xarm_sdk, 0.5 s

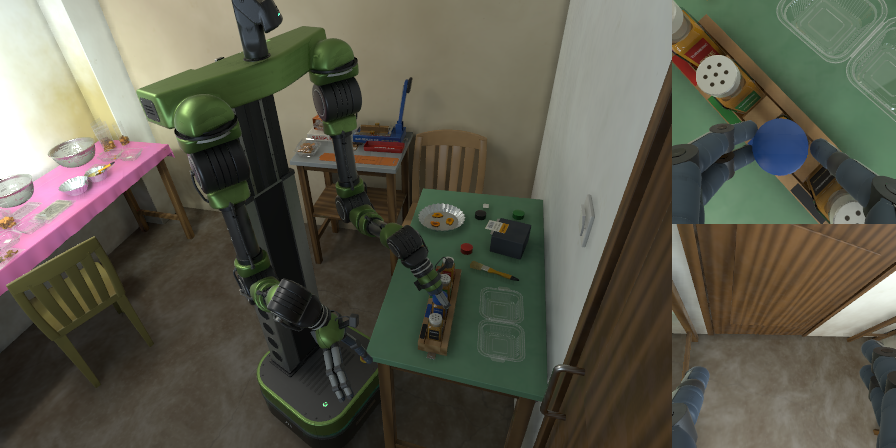R 524 -300 241, 69 -13 -72, 27 -87 41, 126, tips 0 -75 146, 12 74 147, -12 74 147. L 506 110 109, 13 36 -92, 88 -47 -7, 45, tips 0 31 145, 12 -31 147, -12 -31 147. Base. Camera 918 -687 1091, -57 56 -61, 76 64 -11
right.set_servo_cartesian([524.0, -299.7, 241.4, 150.1, -34.2, 35.2])
right.set_gripper_position(850)
right.move_thumb(0.0, -74.8, 145.6)
right.move_index(11.5, 73.7, 146.7)
right.move_middle(-11.5, 73.7, 146.7)
left.set_servo_cartesian([505.8, 109.9, 109.4, -175.9, -22.1, 60.1])
left.set_gripper_position(304)
left.move_thumb(0.0, 31.4, 144.9)
left.move_index(11.5, -30.8, 146.7)
left.move_middle(-11.5, -30.6, 146.5)
base.move(0.0, 0.0, 0.0)

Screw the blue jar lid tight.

right.set_servo_cartesian([524.4, -300.0, 241.1, 150.1, -34.2, 35.2])
right.move_index(11.5, 73.6, 146.8)
right.move_middle(-11.5, 73.6, 146.8)
left.set_servo_cartesian([506.6, 110.2, 109.8, -176.1, -21.9, 50.8])
left.set_gripper_position(244)
left.move_thumb(0.0, 26.5, 145.8)
left.move_index(11.5, -28.7, 146.8)
left.move_middle(-11.5, -25.6, 146.5)
base.move(-0.1, 0.0, 0.0)
